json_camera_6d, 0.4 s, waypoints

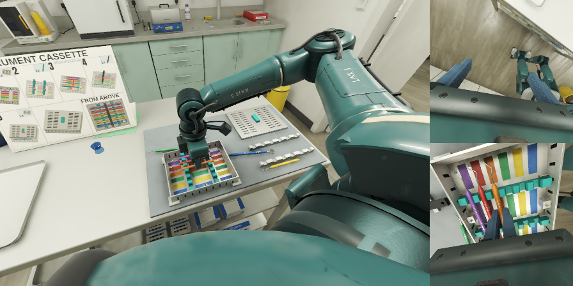R -54 62 531, 0 70 71, 33 67 -66, 8. L -480 169 25, 0 70 72, 81 -42 40, 110. Base. Head -35 46. Camera 464, 0 -70 -72
{"right": {"position": [-0.054, 0.062, 0.531], "rotation": [0.945, -0.234, 0.229, 0.327, 0.673, -0.663], "gripper": 0.008}, "left": {"position": [-0.480, 0.169, 0.025], "rotation": [-0.580, -0.585, 0.566, 0.814, -0.417, 0.404], "gripper": 0.110}, "base": [0.000, 0.000, 0.000], "head": [-0.619, 0.801]}

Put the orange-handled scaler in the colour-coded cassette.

{"right": {"position": [-0.054, 0.063, 0.532], "rotation": [0.945, -0.234, 0.229, 0.327, 0.674, -0.663], "gripper": 0.023}, "left": {"position": [-0.480, 0.169, 0.025], "rotation": [-0.581, -0.585, 0.566, 0.814, -0.417, 0.404], "gripper": 0.110}, "base": [0.000, 0.000, 0.000], "head": [-0.618, 0.801]}
